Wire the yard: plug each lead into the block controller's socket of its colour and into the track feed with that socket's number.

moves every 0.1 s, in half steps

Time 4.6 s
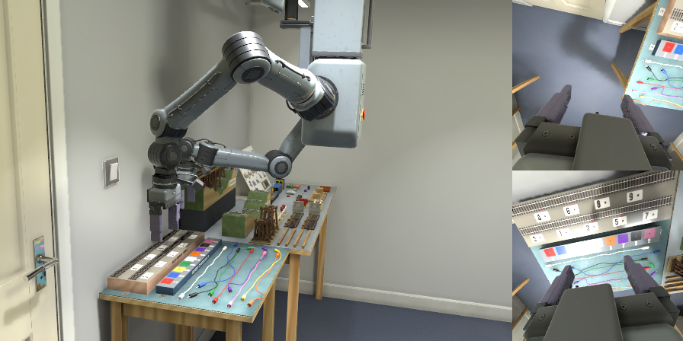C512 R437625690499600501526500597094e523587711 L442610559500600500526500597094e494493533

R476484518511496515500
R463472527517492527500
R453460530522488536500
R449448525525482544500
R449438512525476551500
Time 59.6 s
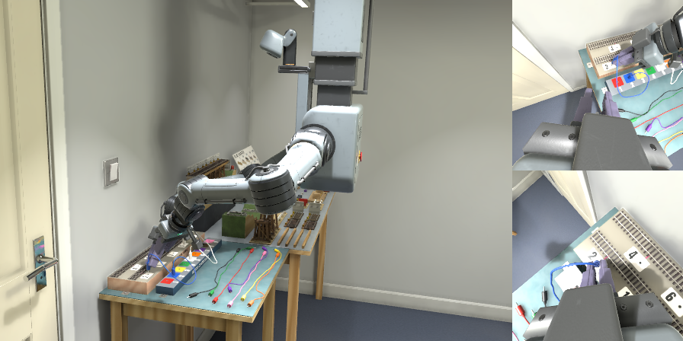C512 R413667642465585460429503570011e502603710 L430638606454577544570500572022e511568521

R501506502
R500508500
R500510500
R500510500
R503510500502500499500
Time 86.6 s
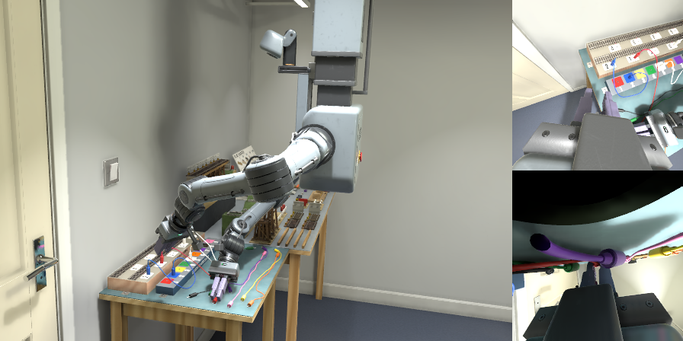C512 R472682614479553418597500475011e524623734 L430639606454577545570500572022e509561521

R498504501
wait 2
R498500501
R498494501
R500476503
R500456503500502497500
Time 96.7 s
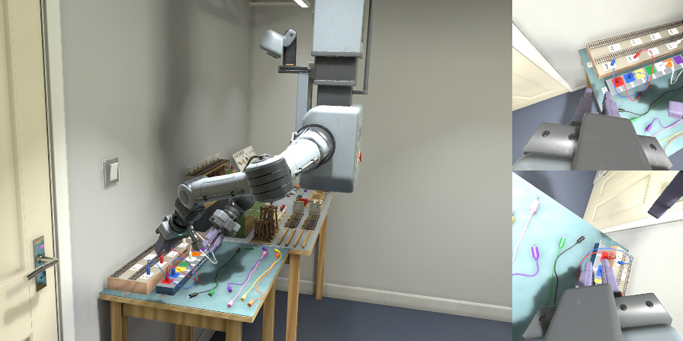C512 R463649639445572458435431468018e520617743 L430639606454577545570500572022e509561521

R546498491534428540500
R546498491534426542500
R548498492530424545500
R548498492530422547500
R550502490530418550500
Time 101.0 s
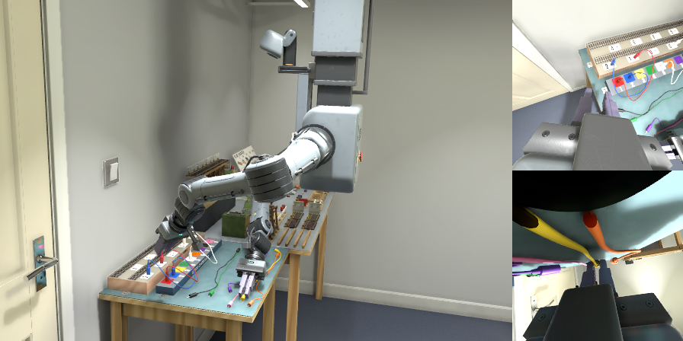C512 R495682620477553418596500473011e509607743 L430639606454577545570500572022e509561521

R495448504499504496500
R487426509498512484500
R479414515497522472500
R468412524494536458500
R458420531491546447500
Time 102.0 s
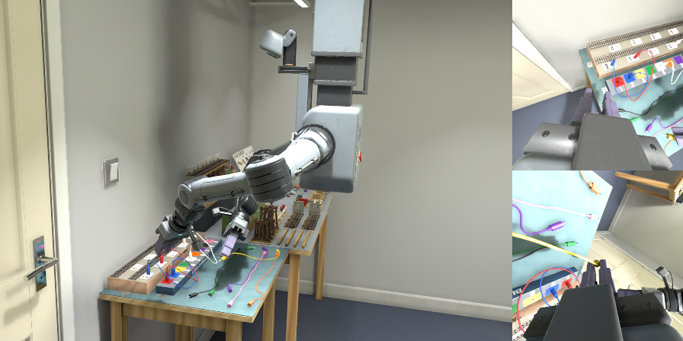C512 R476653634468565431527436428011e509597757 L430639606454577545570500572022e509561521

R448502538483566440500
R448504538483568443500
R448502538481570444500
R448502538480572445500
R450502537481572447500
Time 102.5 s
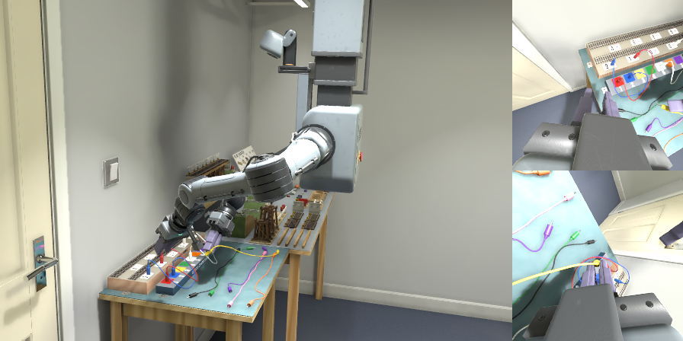C512 R463653643464572440453431445011e512602757 L430639606454577545570500572022e509561521

R450502537479572448500e498510487
R451502538479574451500
R450502540480576453500
R450502537478576454500
R450506537478576457500
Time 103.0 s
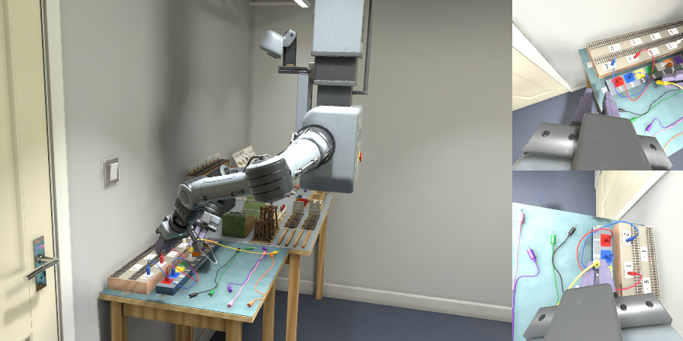C512 R448654655462580453407466516011e512605752 L430639606454577545570500572022e509561521

R453514537479576458500
R459526532482566466500
R468538524485554473500
R480548517490536483500
R490548510496520491500
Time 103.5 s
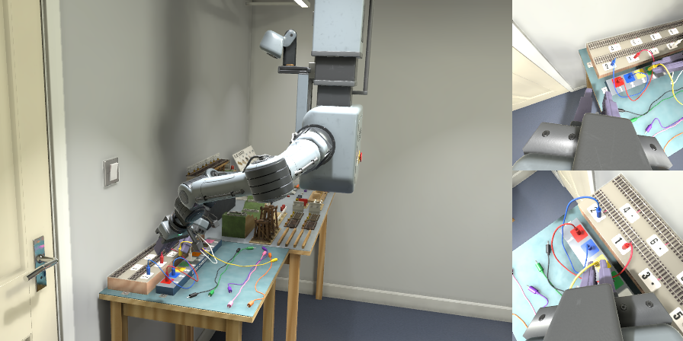C512 R437662662463585461426499567011e513610745 L430639606454577545570500572022e509561521

R495540504
R498528501
R500516500
R500508500
R500504500
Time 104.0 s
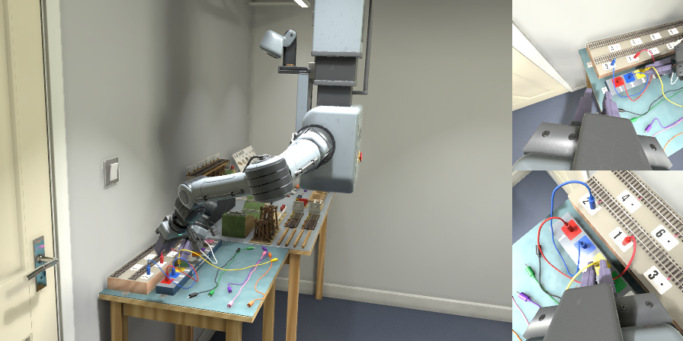C512 R437669663463585462428500570011e514612744 L430639606454577545570500572022e509561521

R500502500
R500502500
hold
R500500500
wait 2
R501502502496500498500
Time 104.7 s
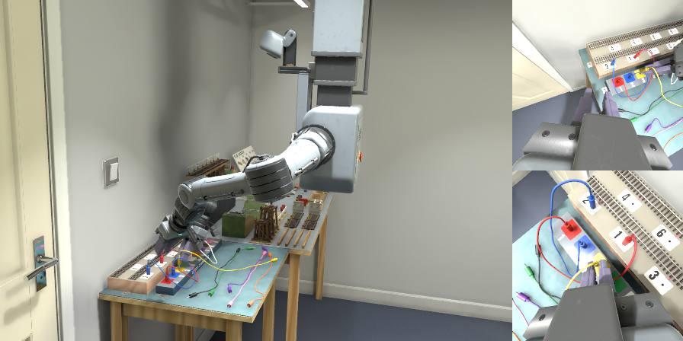C512 R437670663463585462428500570011e514612744 L430639606454577545570500572022e509561521

R502506503492502496500
R501508504
R500508500499500498500
R499508498
R500508500
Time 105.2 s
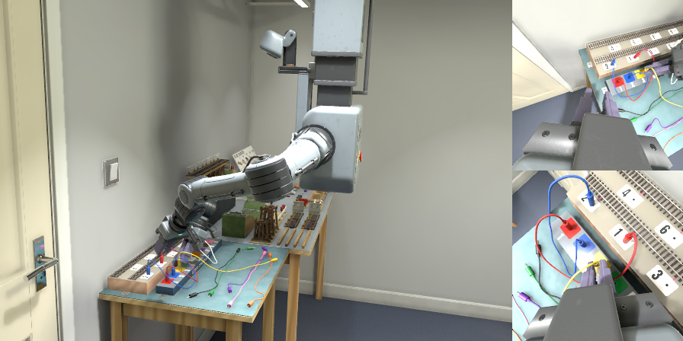C512 R437672663465585460429504570011e515613744 L430639606454577545570500572022e509561521

R503508500
R504510502
hold
hold
hold
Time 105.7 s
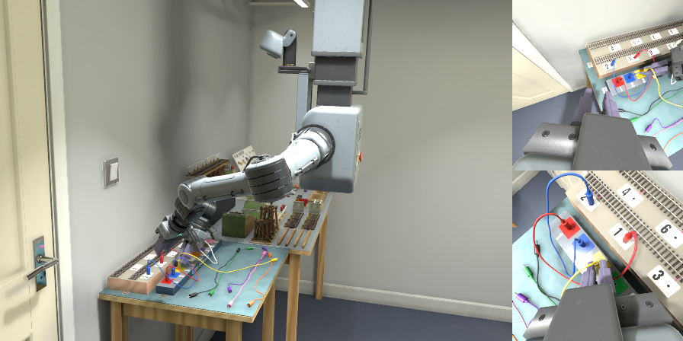C512 R437673663464584459429504570011e516613745 L430639606454577545570500572022e509561521

R504516502503500498500
R506524505
R509528506504498495500
R512534506e496498495
R512534506
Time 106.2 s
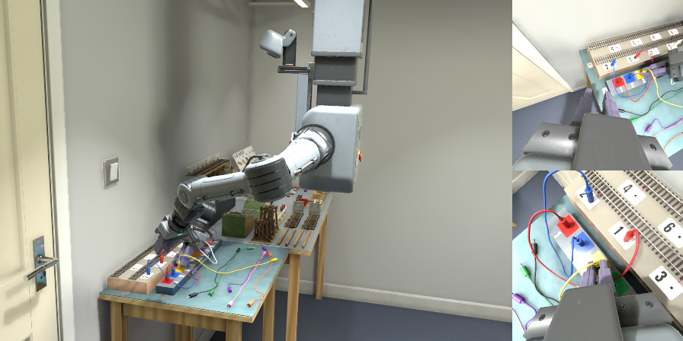C512 R437675663465584459428504569011e516613745 L430639606454577545570500572022e509561521

R512532506
R512530506
hold
hold
R508520504504502495500
R504510502
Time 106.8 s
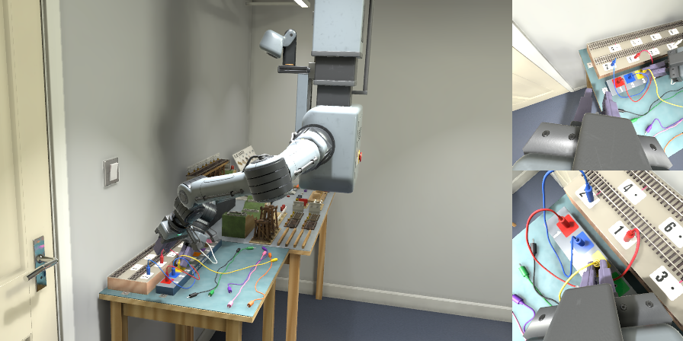C512 R437675663464584459428503570011e516613745 L430639606454577545570500572022e509561521

R501502502502500496500
R500498500502500499500
R499496498500500500500
hold
hold
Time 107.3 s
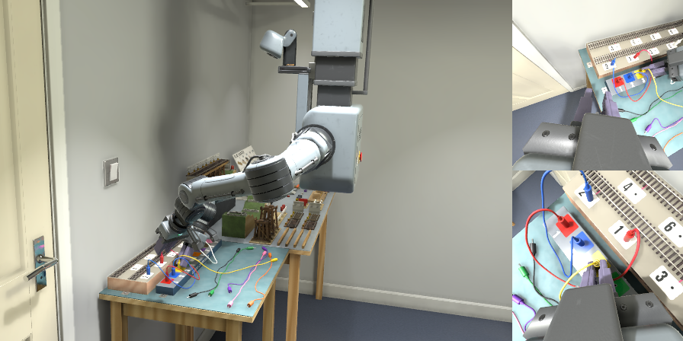C512 R437675663465585460428503570011e515613744 L430639606454577545570500572022e509561521

R500498500497500500512 L502500503500504503500
R500500500 L506500508498510504500
R500500500500500500500 L517500520493524510500
L528500534489540518500
L543500548485558526500
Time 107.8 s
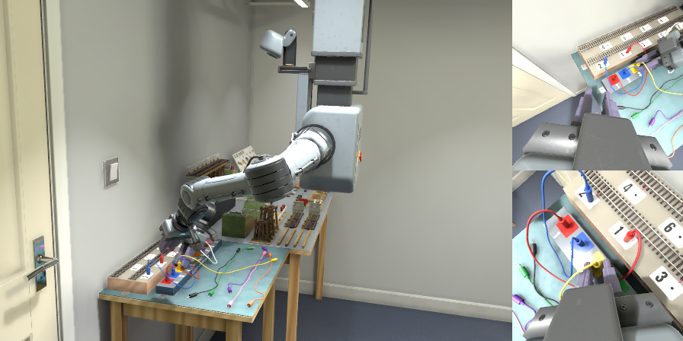C512 R437675663465585460428503570023e515613744 L434639610456576549581510557022e509562521

L554500560482572533500
L557500565481578539500
R498500501 L559498566484580542500
R501494502 L559498566485578543500
R505484506 L559500566488578544500
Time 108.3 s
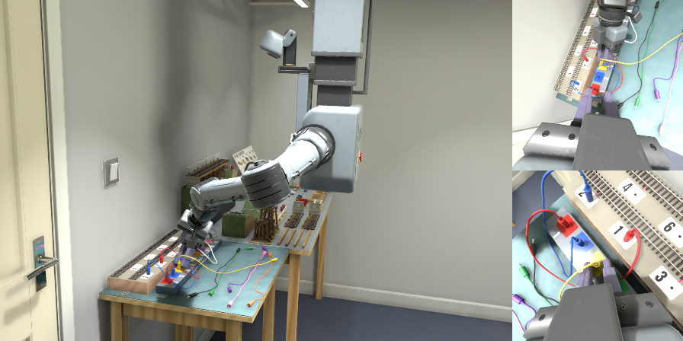C512 R437675663465584460428504570023e515613744 L449638628470572563587547488022e506566522

R512466516 L561500567492580546500
R519446523 L560500565494578546500
R525422527 L560498565496578548500
R525406534500502500500 L560498565498576548500
R523402545498504501500e499470546 L560498565501576549500e466530528
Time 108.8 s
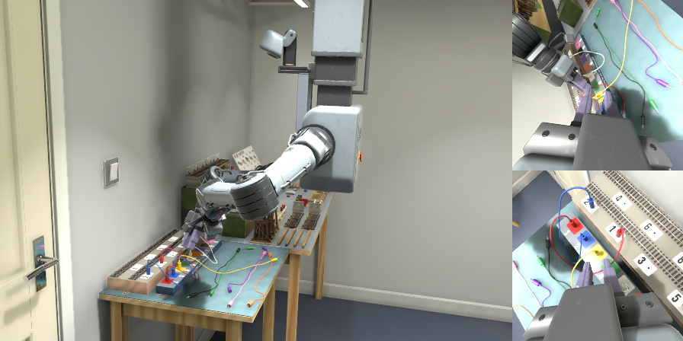C512 R442657670464584460429503570023e517610752 L466638646491567574529572437022e500575527

R523410558498508501500e504462556 L560498565505576551500
R526428583498512501500e520454577 L559498563510574550500
R533446605497516502500e542448598 L562500561511574549500
R539470618498518504500e569454603 L561500562513572548500
R540488622498520504500e590468592 L561500562517572547500
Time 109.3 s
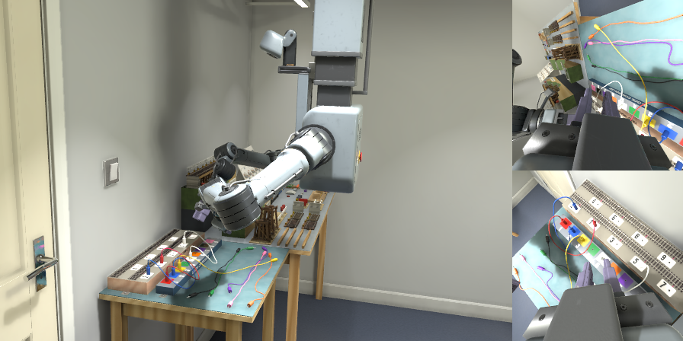C512 R450640695457582464438502579023e526598775 L482638664514562577450572452022e489584538

R541498624498520504500 L562508561520572547500
R540500625498520504500e614482567 L562522561523572548500
R539500628498520504500 L562542561527572547500
R538500626499520506500 L561562559530570545500
R540500625499520506500 L561578559534568542500
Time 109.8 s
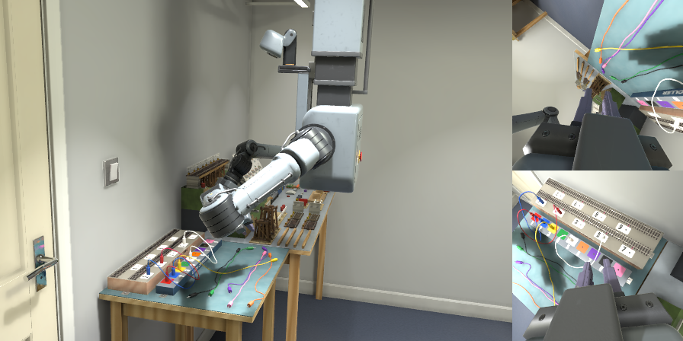C512 R460639729447580472455502589023e556589794 L499647681540557572410541516022e479596558

R540500625499520506500 L558584559535566541500
R537500622499520506500 L552580551533560535500
R537500614499518506500 L544570542530550530500
R529500590501514504500 L530554527521534522500
R520500565500510503500 L519538516511520512500
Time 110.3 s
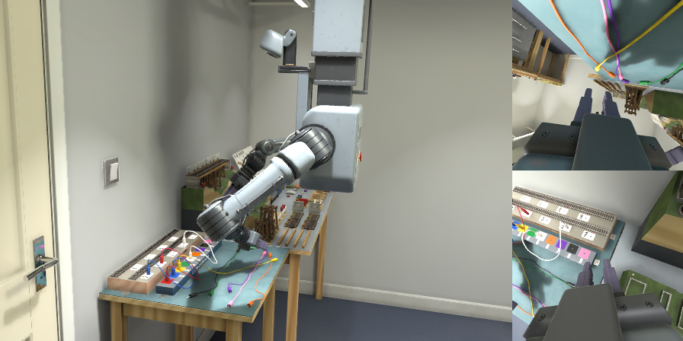C512 R470639761439577481471500596023e580570802 L513667695557553563425503566022e476606579

R510500535500506503500 L506524505505510506500
R505502516 L500516503
R501502504500502500500 L499510498500500500500
R500500500 L499506498
hold
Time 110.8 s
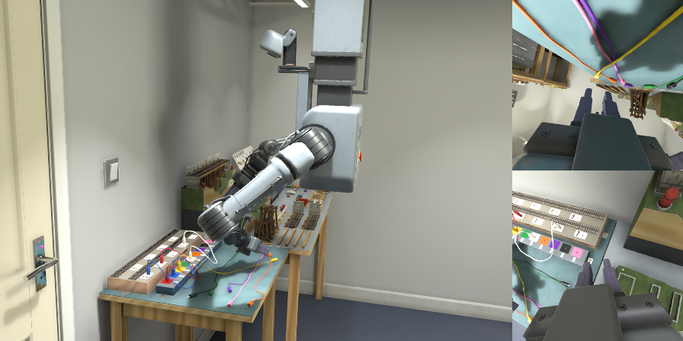C512 R472639766438576483474500597023e583565802 L513671695559553561428500569022e476607582

hold
hold
L505500504
L510502510
L523508521500498500500
L534516530500496500500
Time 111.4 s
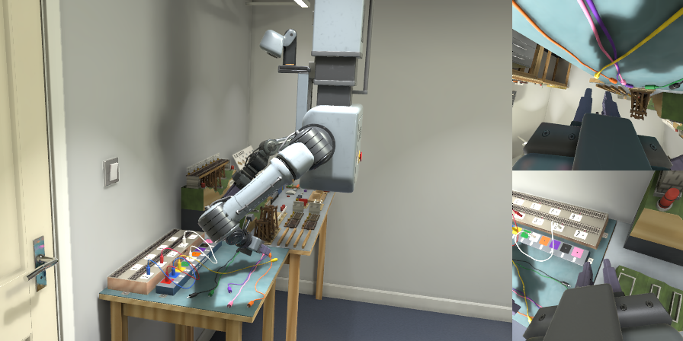C512 R471639766438576483474500597023e583565802 L516672698558553562428500569022e477609584

L542526536
L539534536500496500500
L525534524
L513532511
L505520504
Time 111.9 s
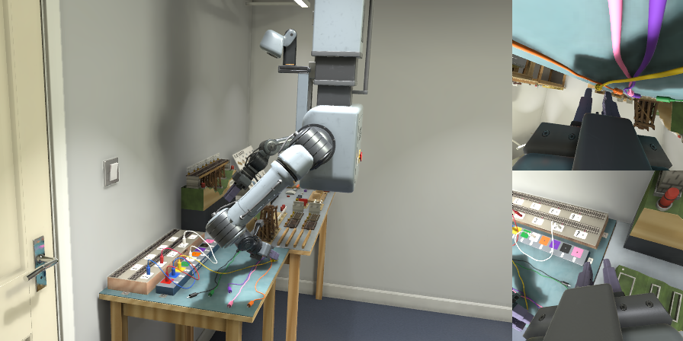C512 R472639766438576483474500597023e583565802 L524680705557553563426500567022e481615592

L501510502
hold
hold
L500500500500500500478
hold
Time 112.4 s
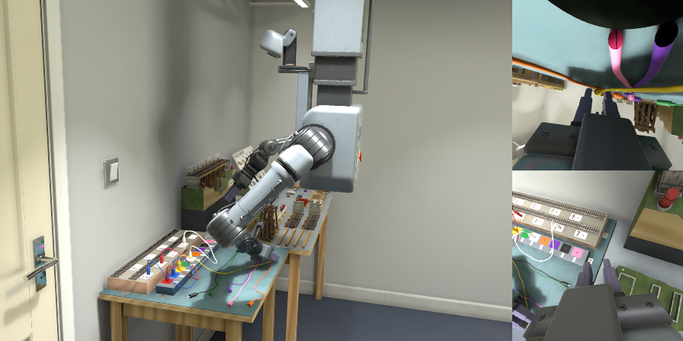C512 R472639766438576483474500597023e583565802 L524682706557553563426500567022e481615592

hold
hold
hold
hold
hold
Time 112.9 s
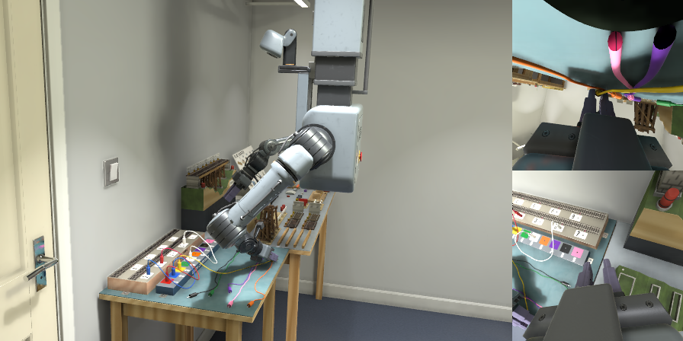C512 R472639766438576483474500597023e583565802 L524682706557553563426500567010e481615592

hold
L500494500
L500486500
L497468500499498498500
L493446498498496497500
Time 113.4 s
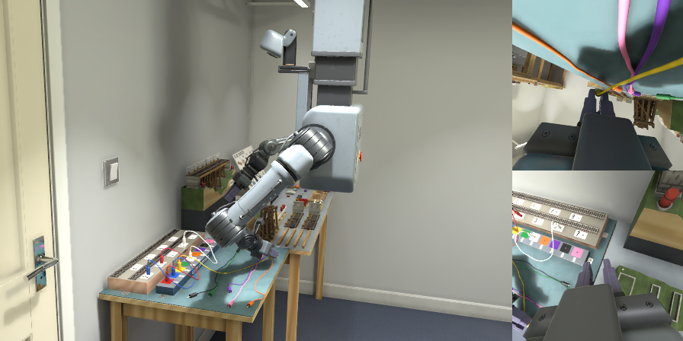C512 R472639766438576483474500597023e583565802 L524676706557553563425501566010e481614591

L482420493490488493500
L469404488482476486500
L450404480472460476500
L434416474466446468500
L424438471464438462500
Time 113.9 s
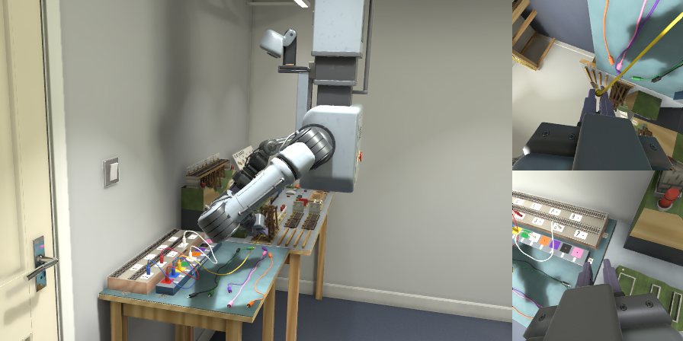C512 R472639766438576483474500597023e583565802 L511652700544557569410530533010e476607580

L420462469464434457500
L420482469464432454500
L420496469467430455500
L420502469470428455500
L421502471471428454500
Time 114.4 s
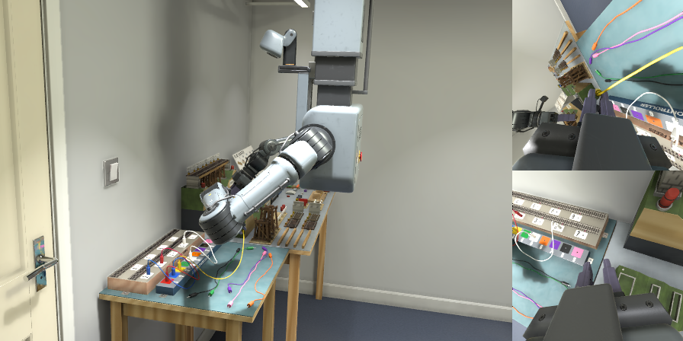C512 R472639766438576483474500597023e583565802 L489649691523565572435566462010e478603567

L423502477476428453500
L423502482478426454500
L425504486480424453500
L426504487483424453500
L427502492487424452500
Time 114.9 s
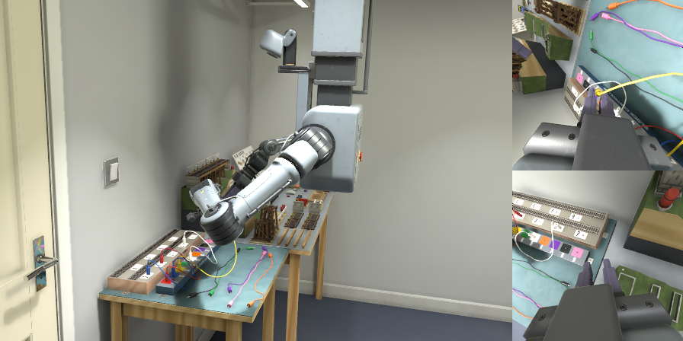C512 R472639766438576483474500597023e583565802 L468650686503572570509569428010e480603565

L428502496489422451500
L430502502490420453500
L432502505492420456500
L433502507495420456500e486504535
L433502510498418454500
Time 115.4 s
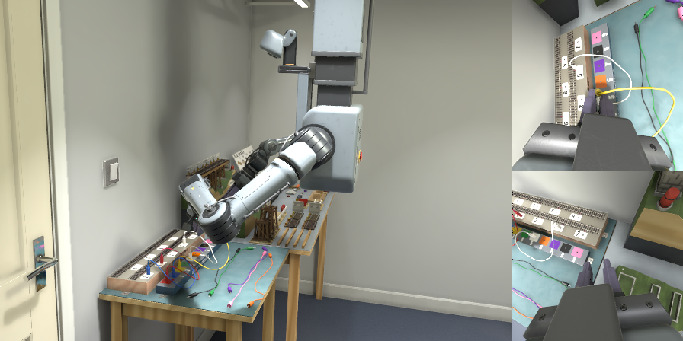C512 R472639766438576483474500597023e583566802 L448650687486578561581544462010e477605572

L434500511500418456500
L434502511502418459500
L435508510504418462500
L442518508506422464500
L453532507505434469500
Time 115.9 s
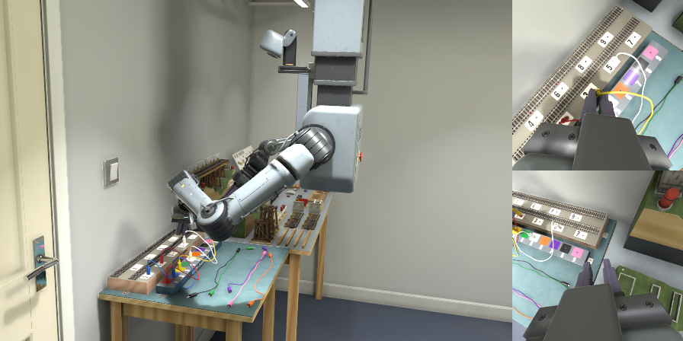C512 R471639766438576483474500597023e583566802 L431653689475583549594508533010e475607585

L465546506503450478500
L480550503503470488500
L491544502502488496500
L497534500500496500500
L498522501
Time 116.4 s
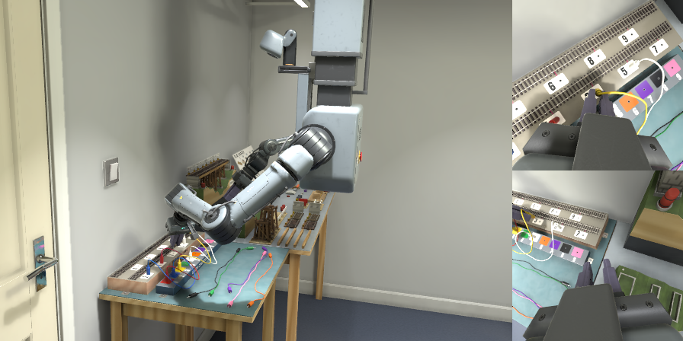C512 R472639766438576483474500597023e583566802 L427665690473585545586500551010e478611590

L500512500
L500506500
L500504500
hold
hold
hold
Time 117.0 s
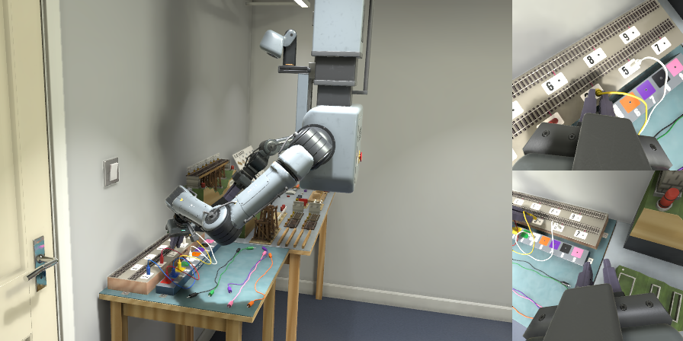C512 R472639766438576483474500597023e583566802 L427666690473585545586500551010e478612590

L500504500502500499500
L500508500
L500508500
L500506500
L500508500
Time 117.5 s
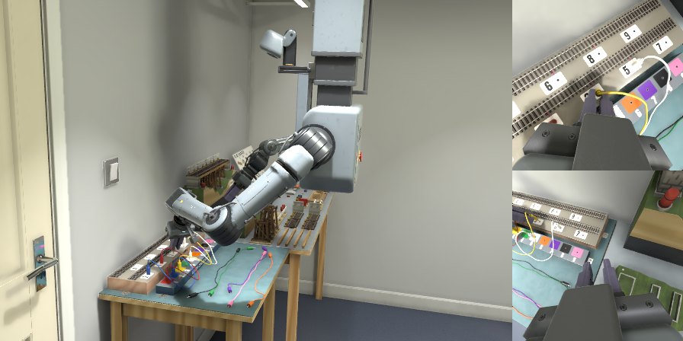C512 R472639766438576483474500597023e583566802 L427668690473585546586499551010e479612590

L500508500
L502508499
L502510499499500498500
L502512499
hold
hold
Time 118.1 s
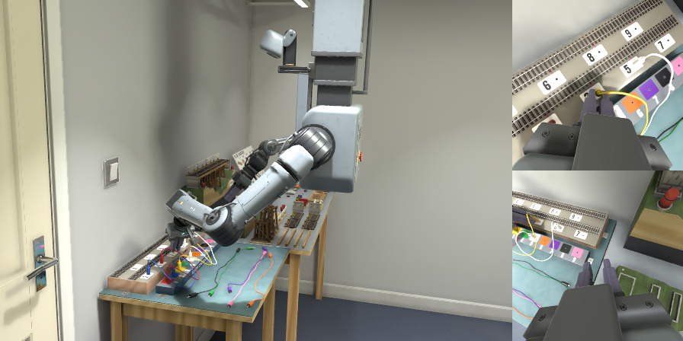C512 R471639766438576483474500597023e583566802 L427669690474585546586499551010e479613590

L505516496
L505524494497500500500
L508532491
L509538488493502498500
L511540487
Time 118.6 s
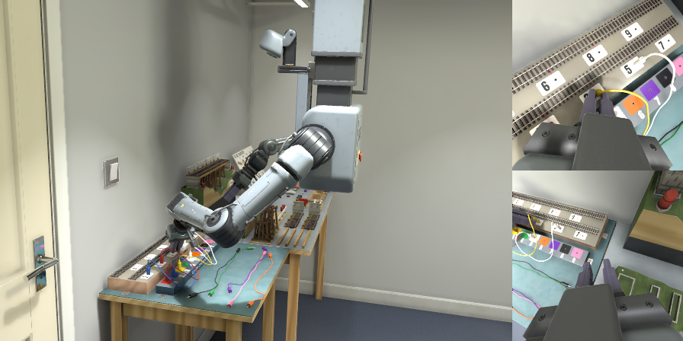C512 R471639766438576483474500597023e583566802 L427671690473584547586499551011e480614589

L512538486491500494500
L512536486
hold
hold
hold
L512534486
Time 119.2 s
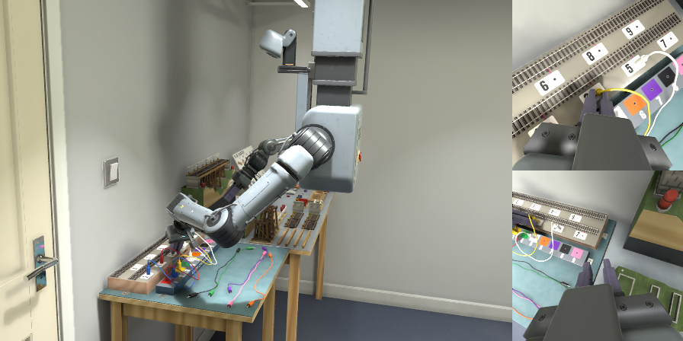C512 R471639766438576483474500597023e583566802 L427672690473584547586499551010e480614589

L514536485
L514536485
L514536485
L514536485
hold
L514534485491500494500
hold
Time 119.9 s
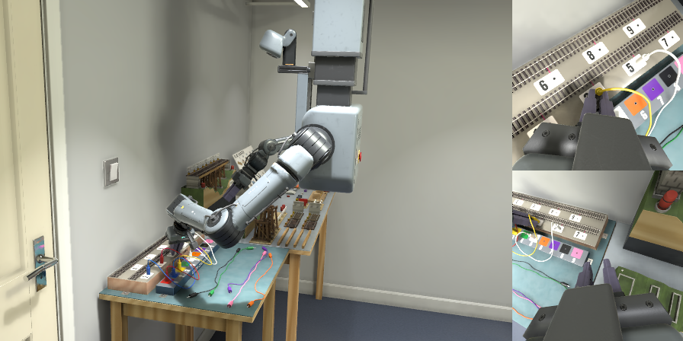C512 R471639766438576483474500597023e583566802 L427673690473584547586500551011e480614589

hold
L508518491495500496500
L503504498498498497510
L502500499498498497507
hold
hold
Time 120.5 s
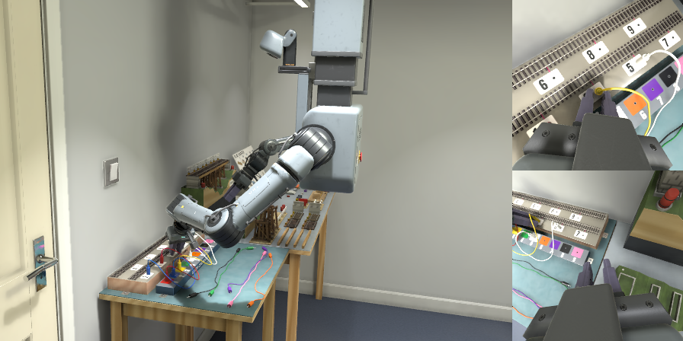C512 R472639766438576483474500597023e583566802 L427673690473585546586499552020e480614590

hold
hold
L500498500
L500488500
L498476501
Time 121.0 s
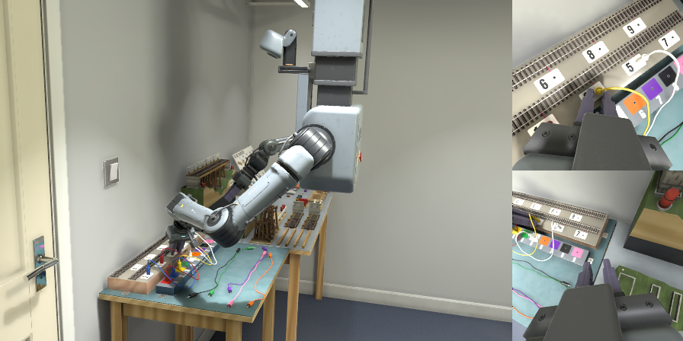C512 R472639766438576483474500597023e583566802 L427671690474585546586499551018e480614590

L495468506
L492466513
L489476518
L490490520
L493496515
